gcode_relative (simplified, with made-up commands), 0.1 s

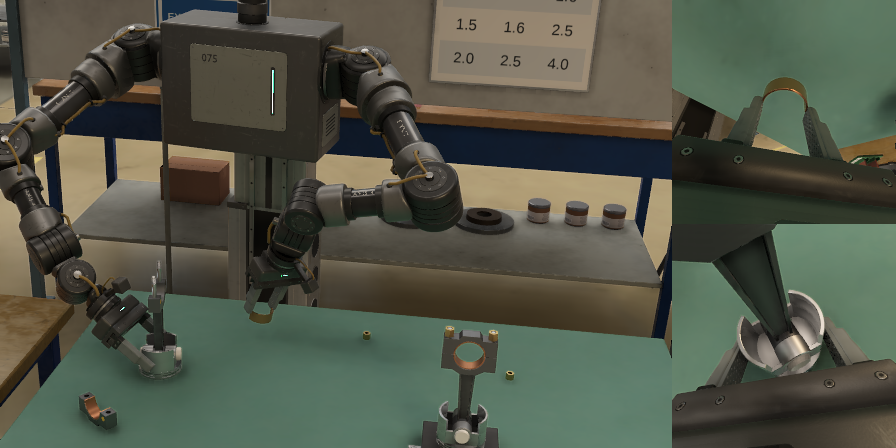R 518 -12 33, 3 82 -57, 100 -3 0, 80. L 323 125 68, -13 -38 -91, 78 -61 14, 48. Camera 1977 725 969, -89 -24 -38, -28 96 4

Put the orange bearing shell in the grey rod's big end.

T1 G91 G1 X0.0 Y0.0 Z0.0 A0.0 B0.0 C0.0 S66.1
T2 G91 G1 X11.9 Y-7.2 Z8.2 A-4.9 B0.3 C3.4 S35.3
